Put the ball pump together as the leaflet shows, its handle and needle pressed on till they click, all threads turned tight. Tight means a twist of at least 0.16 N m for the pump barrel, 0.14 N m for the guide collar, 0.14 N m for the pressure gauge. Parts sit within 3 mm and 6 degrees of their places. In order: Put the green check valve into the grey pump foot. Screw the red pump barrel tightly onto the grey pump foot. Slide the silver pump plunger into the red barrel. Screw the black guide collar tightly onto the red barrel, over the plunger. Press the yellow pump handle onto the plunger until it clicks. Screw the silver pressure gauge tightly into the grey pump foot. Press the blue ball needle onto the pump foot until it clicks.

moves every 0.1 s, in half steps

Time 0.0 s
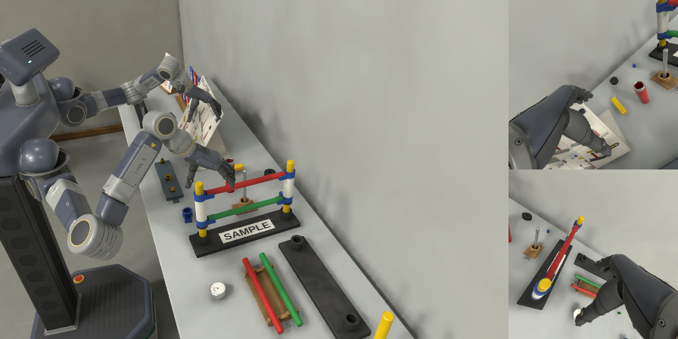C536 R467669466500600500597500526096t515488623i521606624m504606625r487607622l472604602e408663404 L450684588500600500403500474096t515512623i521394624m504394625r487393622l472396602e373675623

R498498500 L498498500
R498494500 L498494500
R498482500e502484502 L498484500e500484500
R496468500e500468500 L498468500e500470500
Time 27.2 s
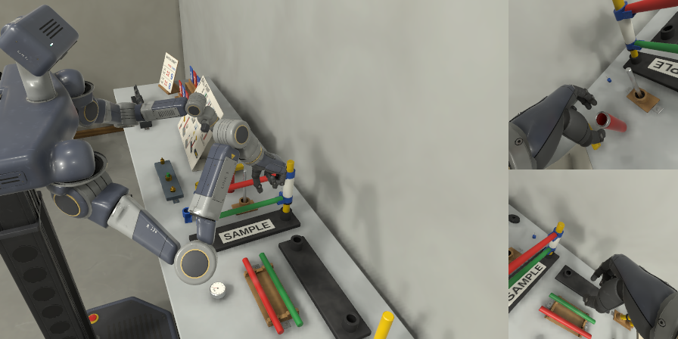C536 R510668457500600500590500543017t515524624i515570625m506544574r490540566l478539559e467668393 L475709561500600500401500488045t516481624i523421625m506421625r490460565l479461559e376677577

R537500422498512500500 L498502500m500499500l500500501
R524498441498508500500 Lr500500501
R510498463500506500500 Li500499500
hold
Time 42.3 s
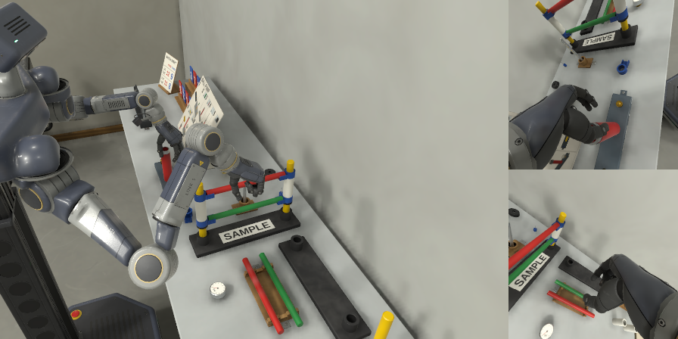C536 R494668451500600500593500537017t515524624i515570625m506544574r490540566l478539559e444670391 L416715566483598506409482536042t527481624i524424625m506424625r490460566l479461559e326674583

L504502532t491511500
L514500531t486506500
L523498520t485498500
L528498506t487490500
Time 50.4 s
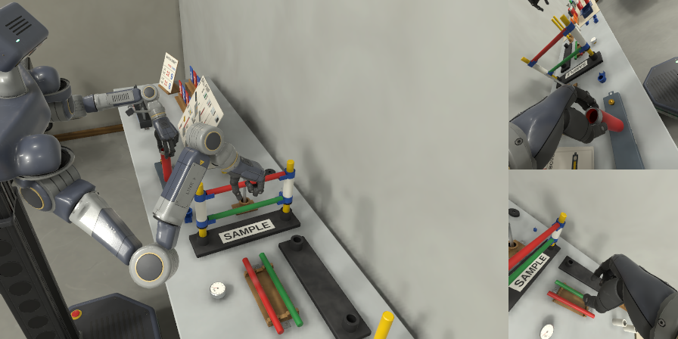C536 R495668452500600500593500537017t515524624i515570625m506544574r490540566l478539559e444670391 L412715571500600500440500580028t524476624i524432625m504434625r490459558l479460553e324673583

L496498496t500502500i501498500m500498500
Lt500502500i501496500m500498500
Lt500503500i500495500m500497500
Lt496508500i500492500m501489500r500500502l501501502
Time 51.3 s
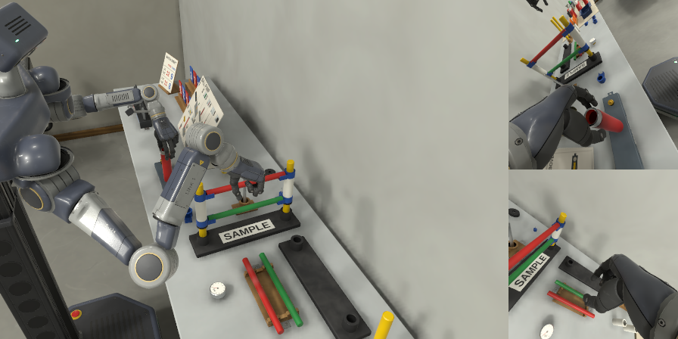C536 R495668451500600500593500537017t515524624i515570625m506544574r490540566l478539559e444670391 L412715570499600500441499581049t516486625i524422625m506421625r490460563l479462558e324673583

Lr500500502l500500502
Lr500500502
Lr500500502l500499501
L498498498
L498488498r500500501
L498474500
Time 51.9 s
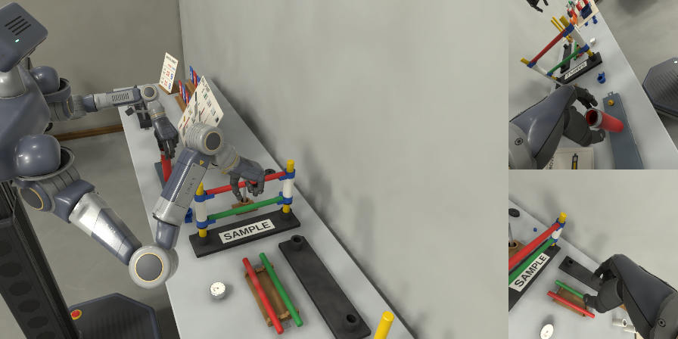C536 R495668451500600500593500537017t515524624i515570625m506544574r490540566l478539559e444670391 L412714570499600500441499581049t515485625i524422625m506421625r490460566l478461559e324673583

L498458498
L498450498
L500458498
L498470498
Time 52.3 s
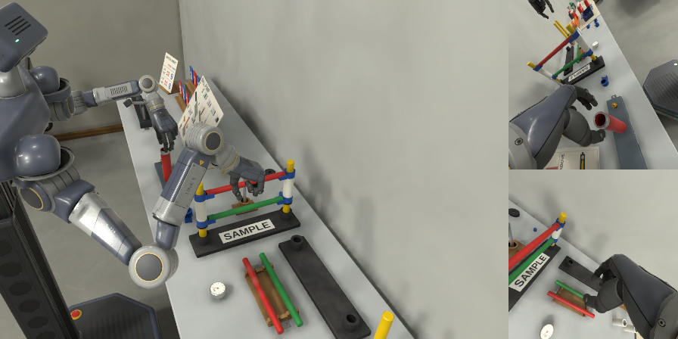C536 R495668451500600500593500537017t515524624i515570625m506544574r490540566l478539559e444670391 L412705570499600500441499581049t515485625i524422625m506421625r490460566l478461559e325669585

L498484498
hold
hold
hold
Lt500503500i499495501m500505498
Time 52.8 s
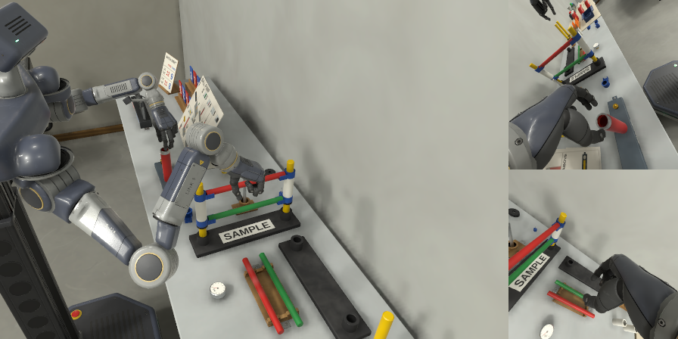C536 R495668451500600500593500537017t515524624i515570625m506544574r490540566l478539559e444670391 L412703570499600500441499581049t515485625i524421625m506421625r490460566l478461559e325669585

L498498500t499511501i496487502m499521487
Lt499520500i494479500m499533468
Lt500522498i494480497m500526459
Lt501516498i495487497m501513469
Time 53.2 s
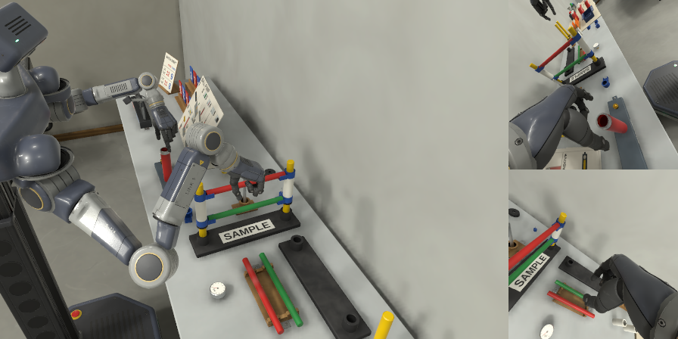C536 R495668451500600500593500537017t515524624i515570625m506544574r490540566l478539559e444670391 L412703570499600500441499581062t515504625i518400626m505454593r490460566l478461559e325669585

Lm501501484
Lt500503499m501501492
Li499500500
Lm500501497
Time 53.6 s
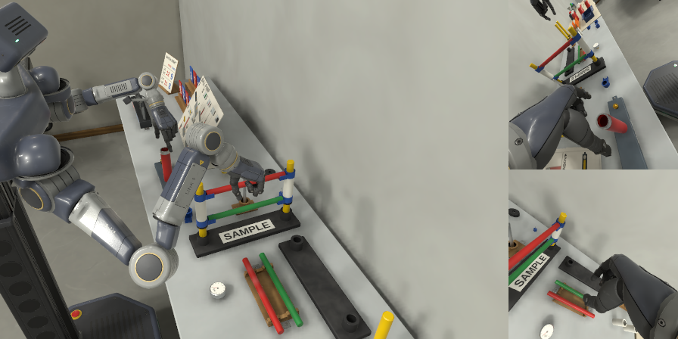C536 R495668451500600500593500537017t515524624i515570625m506544574r490540566l478539559e444670391 L412703570499600500441499581072t515512623i515394624m506457575r490460566l478461559e325669585

hold
L502496496t500490502i500505502e502492504
L513484493500492500500t500483502i500511502
L529474486500484500500t500484501i500511501
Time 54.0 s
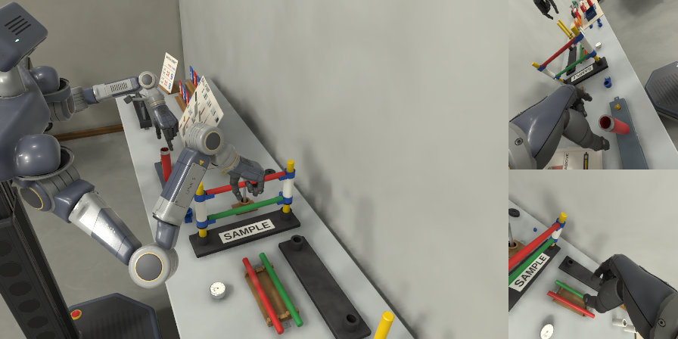C536 R495668451500600500593500537017t515524624i515570625m506544574r490540566l478539559e444670391 L414701570499600500438499578055t515500625i515403626m506457574r490460566l478461559e326667586

L554468474500476500500t500489500i500512500
L577468461500470500500t500490500i500510500
L589474456500466498500t500486500i500511500e567476517
L593478454500464498500t500487500i500511500
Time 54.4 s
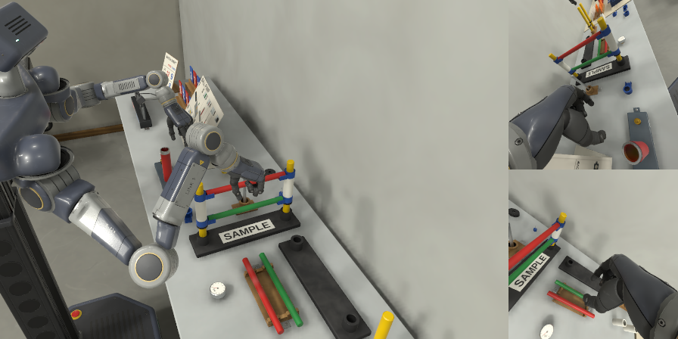C536 R495668451500600500593500537017t515524624i515570625m506544574r490540566l478539559e444670391 L431695562499600500421499562033t515485625i515417626m506457574r490460566l478461559e337663589

L595482454500464498500t500490500i500511500
L595484454500464498500t500493500i500512500
L595488454500464500500t500498499i500505499e590468498
L595490454500464500500t501487497i501513497m500500497r500499498l501500498
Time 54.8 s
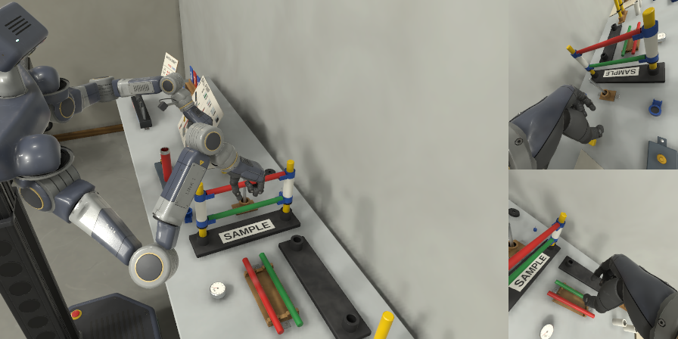C536 R495668451500600500593500537017t515524624i515570625m506544574r490540566l478539559e444670391 L450692553499600499409499542019t515477625i515428625m506457574r490460566l478461559e356657590

L595492454502464498500t500498499i500504499m500499500r499500500l501500500
L595494454502464498500t501490498i501512498m500500499r500500499l500500499
L595498456502462498500t499505501i499495501m500500502r500500501l500500501
L595502456500462498500t500495500i500504500m500500499r500500499l500500499e598476450
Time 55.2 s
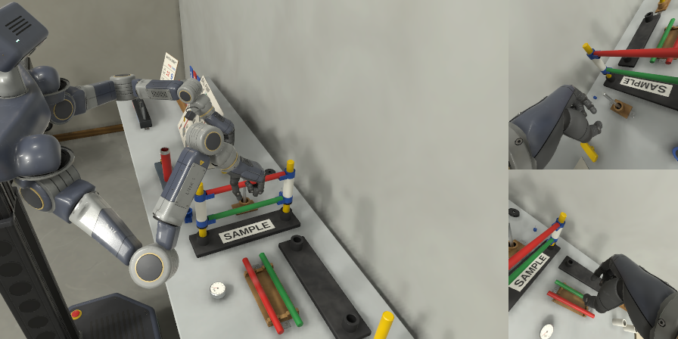C536 R495668451500600500593500537017t515524624i515570625m506544574r490540566l478539559e444670391 L474691541499600500401499512010t515471623i516435624m506457573r490460565l479461559e377652584

L593506456500464498500t499506502i499494502m500500501r500500501l500500501
L585514462502466498500
L562524472502474500500
L537532484502482500500
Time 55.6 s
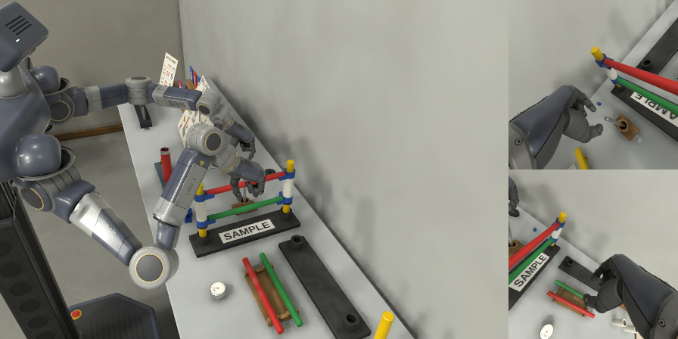C536 R495668451500600500593500537017t515524624i515570625m506544574r490540566l478539559e444670391 L491695534499600500400499490016t515475625i515432626m506457574r490460566l478461560e395649571

L514538495
L500534500500496498500
L496520504
hold
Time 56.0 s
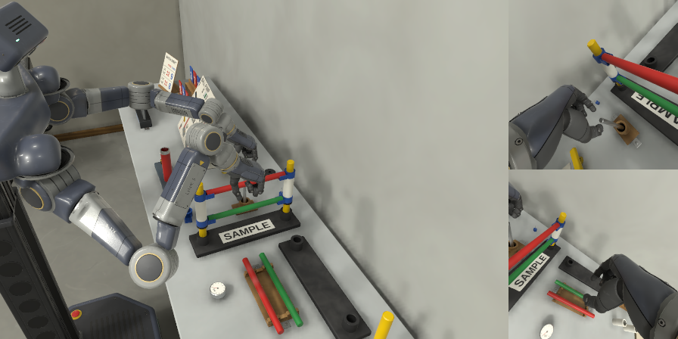C536 R495668451500600500593500537017t515524624i515570625m506544574r490540566l478539559e444670391 L492701533499600500401499487016t515475625i515431626m506457574r490460566l478461560e397652569

hold
hold
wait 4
L496514500e500500500
L494528500
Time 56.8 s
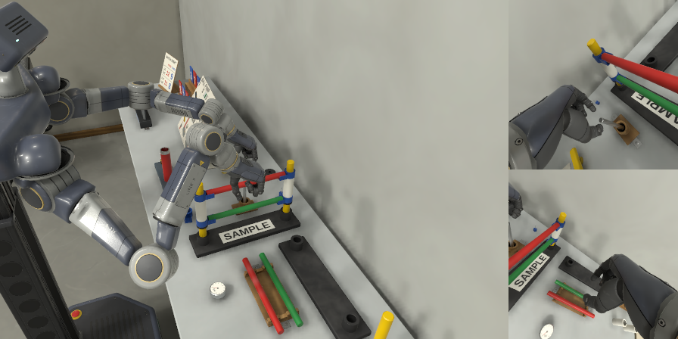C536 R495668451500600500593500537017t515524624i515570625m506544574r490540566l478539559e444670391 L492701533500600500401500487016t515475625i515431626m506457574r490460566l478461560e396652569

L496536502
L496538502
L496536500
L498528500
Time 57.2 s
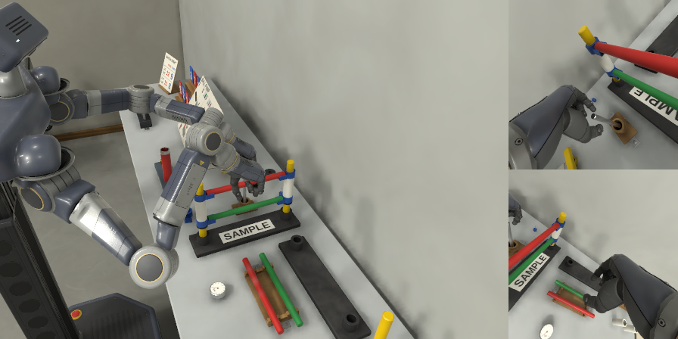C536 R495668451500600500593500537017t515524624i515570625m506544574r490540566l478539559e444670391 L491710534499600500401499487016t515475625i515431626m506457574r490460566l478461560e396656568

L498514500
L496504500
hold
hold
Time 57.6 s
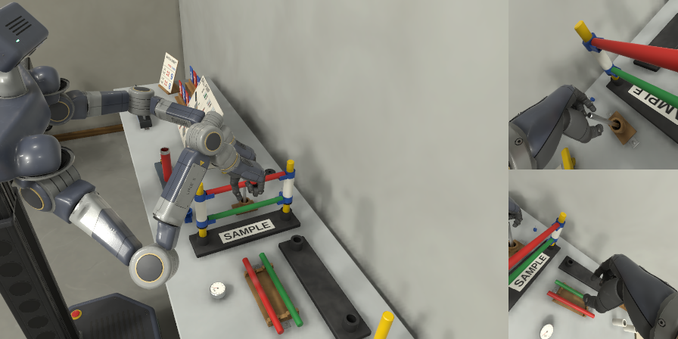C536 R495668451500600500593500537017t515524624i515570625m506544574r490540566l478539559e444670391 L491712533499600500401499487016t515475625i515431626m506457574r490460566l478461560e396657568

Lt500493500i500505500
Li500506500
Lt500493500i500507500
Lt500494500i500507500
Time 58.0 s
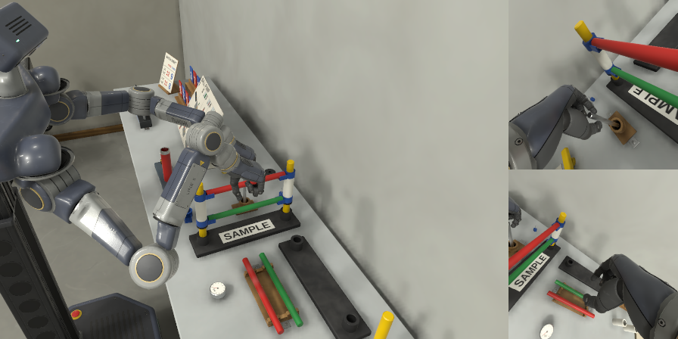C536 R495668451500600500593500537017t515524624i515570625m506544574r490540566l478539559e444670391 L491712533499600500401499487007t515469625i515437626m506457574r490460566l478461560e396657568

Lt500494500i501507500
Lt500494500i501507500
Lt500498499i500504499
Lt501492497i501509497m500500499r500500499l501500499
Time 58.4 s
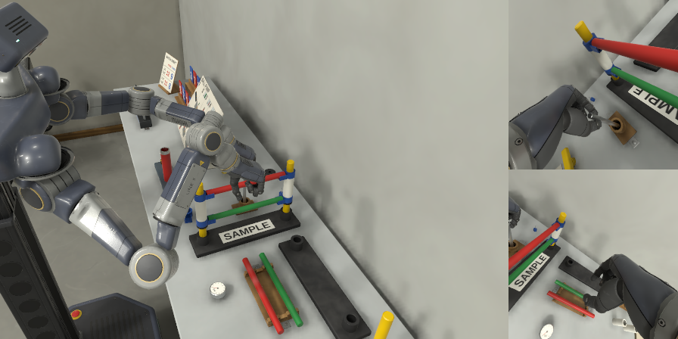C536 R495668451500600500593500537017t515524624i515570625m506544574r490540566l478539559e444670391 L491712533499600500401499487001t515466625i516442626m506457574r490460566l478461560e396657568

Lt502485494i503515494m500500497r500500497l501500497
Lt502481493i503517493
Lm500500497r500500497l501500497
Lt502481494i503518493m500500497r500500497l501500498
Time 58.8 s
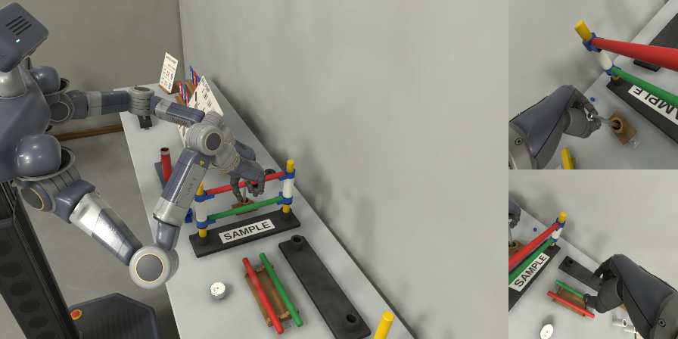C536 R495668451500600500593500537017t515524624i515570625m506544574r490540566l478539559e444670391 L491712533499600500401499487000t515464624i516443626m506456571r490460563l479461557e396657568

Lm500500497l501500498
Lt502481493m500500497r500500497l500500498
hold
L498496500t502482493m500500497r500499497l500500498
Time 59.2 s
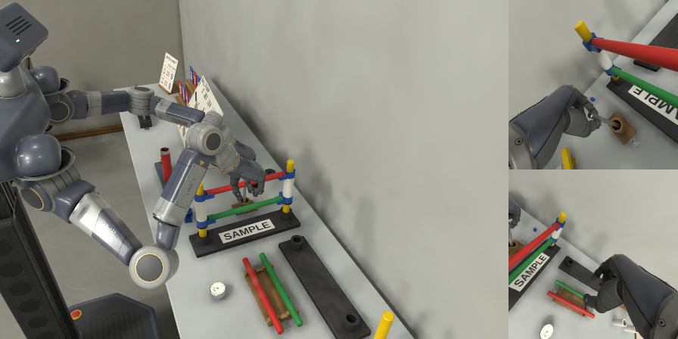C536 R495668451500600500593500537017t515524624i515570625m506544574r490540566l478539559e444670391 L491712533499600500401499487000t515464624i517443626m506456567r490460559l479461554e396657568

L498478500
L498458500m500500497l500499498
L496440500r499499499e506468504
L496426500500502500500e508460505
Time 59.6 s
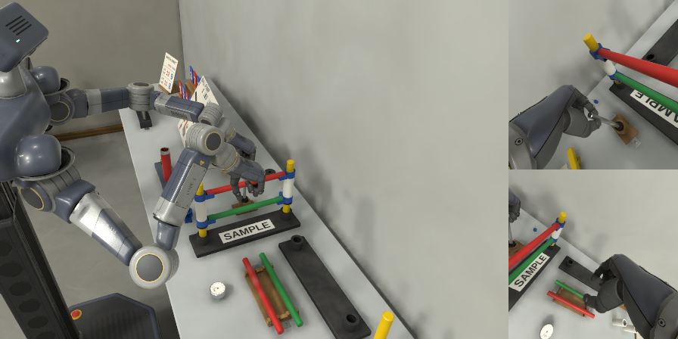C536 R495668451500600500593500537017t515524624i515570625m506544574r490540566l478539559e444670391 L491703533500600500401500487000t515464624i517443626m506456564r490459557l479460552e396654569

L496416504m500499499r500499499l500499499e506458504
L492410503500502500500e502458506
L485414507e499458508
L477424510500502500500t503483494r499499499l500499500
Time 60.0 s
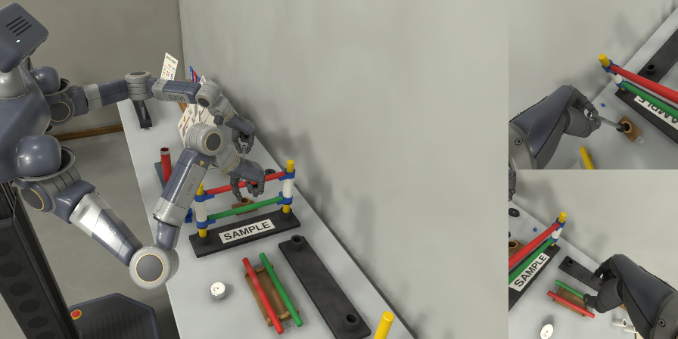C536 R495668451500600500593500537017t515524624i515570625m506544574r490540566l478539559e444670391 L490686534500600500401500489000t515463624i517443626m506455563r490458556l478459551e396644571

L467434514500504500500
L457440519
L444446526500502502500
L434448530e453480537
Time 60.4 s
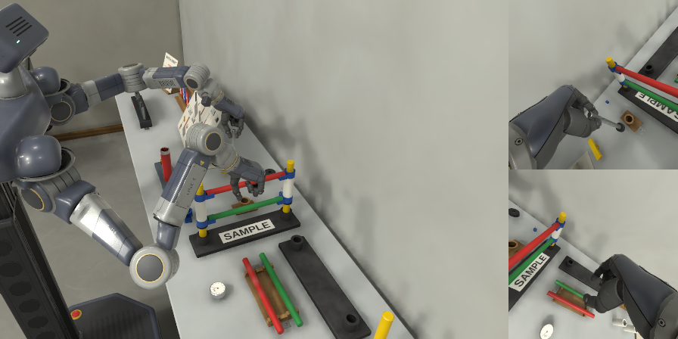C536 R495668451500600500593500537017t515524624i515570625m506544574r490540566l478539559e444670391 L480672539499600500400499491000t516464624i517443626m506455563r489457556l478458551e390639577

L423452535500502500500e441484542
L417456539500504500500e435488542
L413460540e429492539
L409462540498502502500e425494535
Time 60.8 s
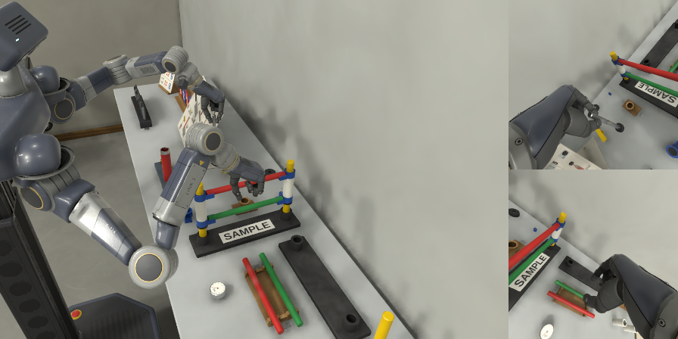C536 R495668451500600500593500537017t515524624i515570625m506544574r490540566l478539559e443670391 L462662547500600500400500493000t516464624i517443626m506455563r489457556l478458551e375636586

L407466542498502502500e420502533
L407470544500504500500e418506527
L405478544e412510522
L403486544500502502500e409516518
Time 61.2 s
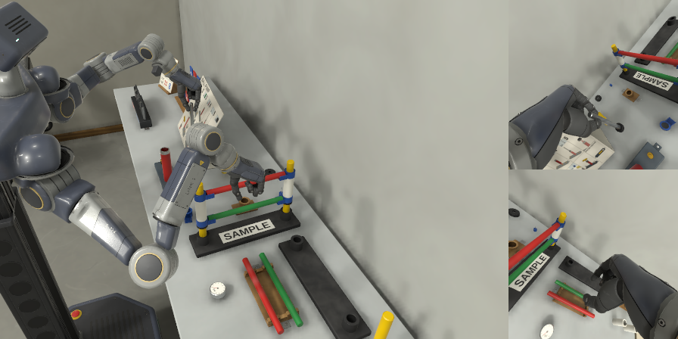C536 R495668451500600500593500537017t515524624i515570625m506544574r490540566l478539559e444670391 L441657557500600500400500494000t516464624i517443626m506455563r489457556l478458551e356637593

L405500542e409528510
L409514540500502502500e406538504
L417510537e418536496
L426502533e430524491
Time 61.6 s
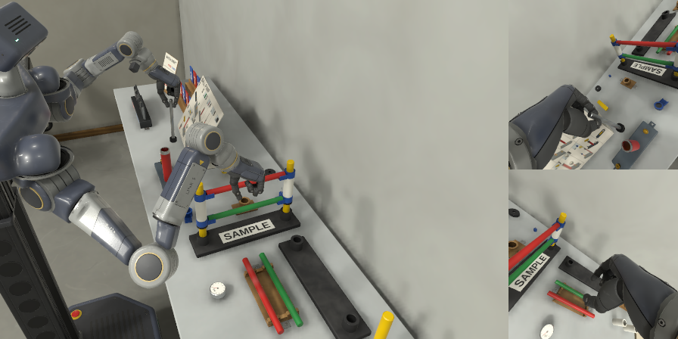C536 R495668451500600500593500537017t515524624i515570625m506544574r490540566l478539559e444670391 L422658566500600500400500495000t516464624i517443626m506455563r489457556l478458551e336644593

L440502528e443520490
L452506521e451522491
L465512514
L477514508
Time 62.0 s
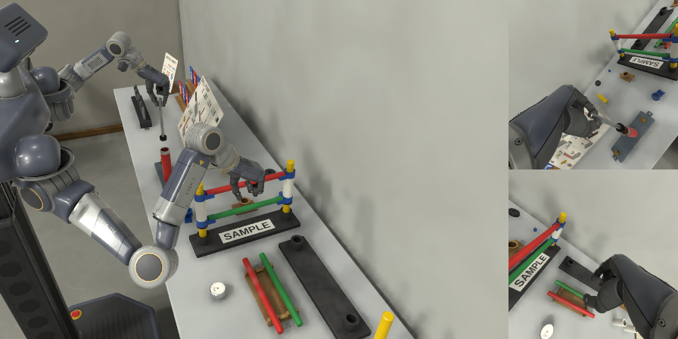C536 R495668451500600500593500537017t515524624i515570625m506544574r490540566l478539559e444670391 L413660570500600500400500496000t516464624i517443626m506455563r489457556l478458551e324649591

L488512503
L492510501
L496508500
L498504498
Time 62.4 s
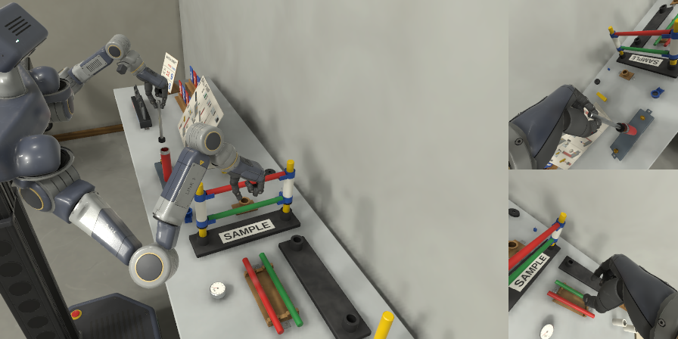C536 R495668451500600500593500537017t515524624i515570625m506544574r490540566l478539559e444670391 L412663571499600500400499496000t516464624i517443626m506455563r489457556l478458551e322651590

hold
L498500498
hold
hold
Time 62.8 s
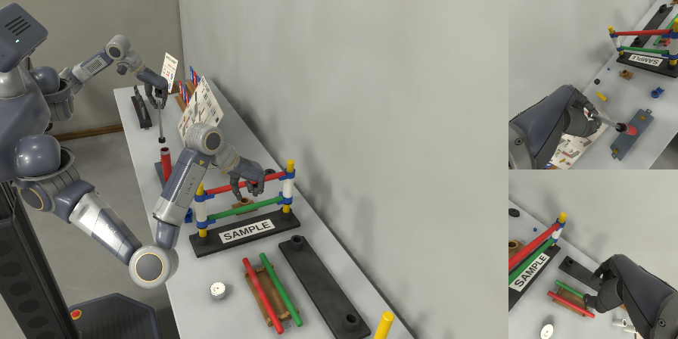C536 R495668451500600500593500537017t515524624i515570625m506544574r490540566l478539559e444670391 L412663571499600500400499496000t516464624i517443626m506455563r489457556l478458551e322652590

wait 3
L498498498
hold
hold
L500502498
L500506498
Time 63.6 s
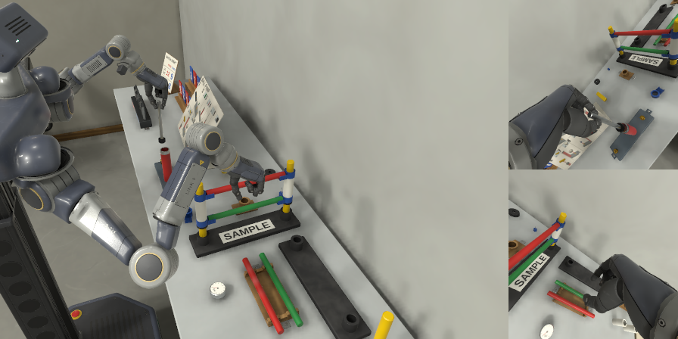C536 R495668451500600500593500537017t515524624i515570625m506544574r490540566l478539559e444670391 L412663571499600500400499495000t516464624i517443626m506455563r489457556l478458551e322652590

L500512498
L502516498
L502520498
L502522498
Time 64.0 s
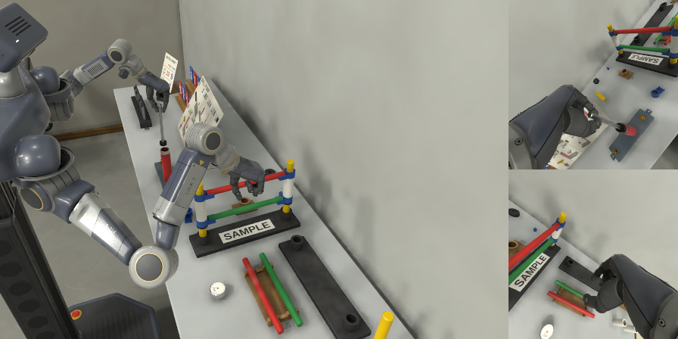C536 R495668451500600500593500537017t515524624i515570625m506544574r490540566l478539559e444670391 L412667570499600500400499496000t516464624i517443626m506455563r489457556l478458551e322654589

L502522500
L500522500
L498516500
L498512498e492506497
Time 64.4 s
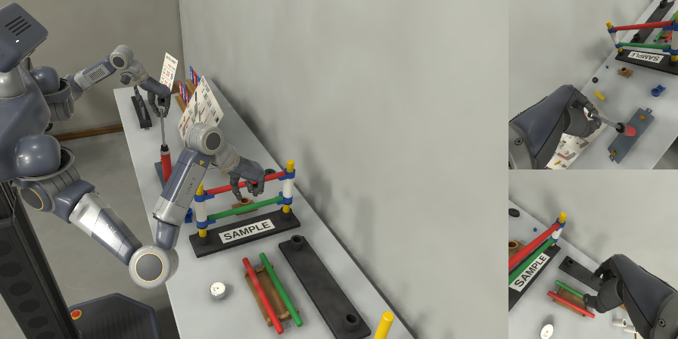C536 R495668451500600500593500537017t515524624i515570625m506544574r490540566l478539559e444670391 L413671571499600500400499496000t516464624i517443626m506455563r489457556l478458551e322658588

L498508498
L498506498
hold
hold
